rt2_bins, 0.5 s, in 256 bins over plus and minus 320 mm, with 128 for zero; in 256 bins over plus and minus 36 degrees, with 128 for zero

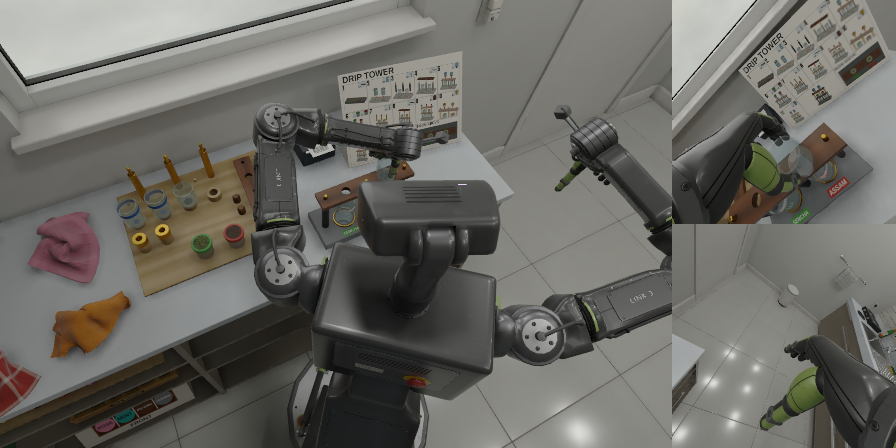R 489 -373 1134, -1 1 -100, 58 -82 -1, 96, tips 15 -12 123, 21 106 124, 4 106 125, -13 107 122, -28 104 102. L 518 85 1020, 0 0 -100, -87 -49 0, 51, tips 15 -11 124, 24 -77 125, 6 -76 125, -10 -43 56, -22 -41 51. Base. Camera -262 68 1941, 51 10 -85, 23 -97 3

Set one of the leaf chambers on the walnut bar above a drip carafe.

0 128 128 128 128 128 128 0 128 128 128 128 128 128 128 128 128 128 128 128 128 128 128 128 128 134 128 128 128 23 128 142 128 128 116 128 128 115 128 128 129 129 128 129 130 128 128 128
